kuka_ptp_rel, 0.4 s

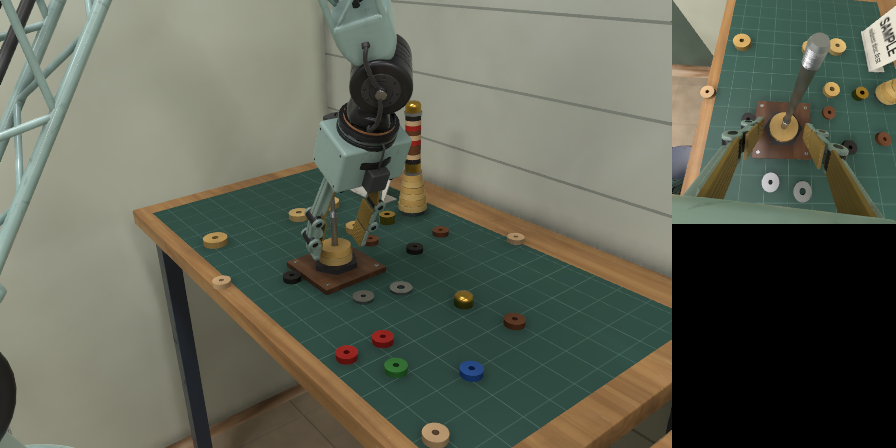R joints 78 30 124 55 30 -122, 301 -614 869, 42 -4 -90, -9 -100 0, 78. Torso joints 8. Camera -501 -74 1343, 75 -50 -42, -57 -82 -4

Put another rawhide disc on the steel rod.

PTP_REL {A1 4.83, A2 -1.12, A3 -0.64, A4 -4.52, A5 2.56, A6 0.44}
